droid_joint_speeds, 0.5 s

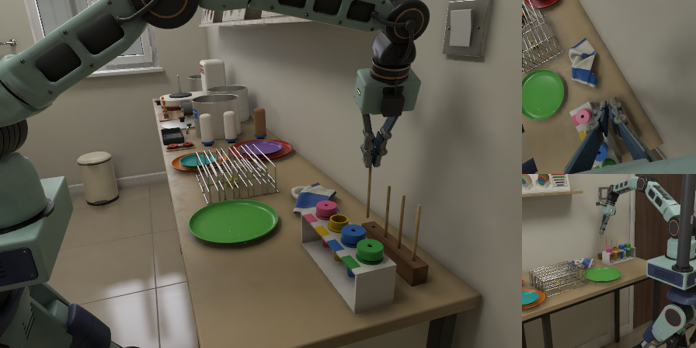R joints 15 55 9 49 13 75 -88, 706 -35 204, 10 33 -94, 97 -25 1, 5. Torso joints 360. Base. Camera 284 -669 466, 26 89 -37, 95 -30 -5

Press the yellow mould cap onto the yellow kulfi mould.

[-0.17, -0.52, 0.05, 0.82, 0.02, -0.38, 0.19, 1.00, 0.000, 0.000, 0.000, 0.000]
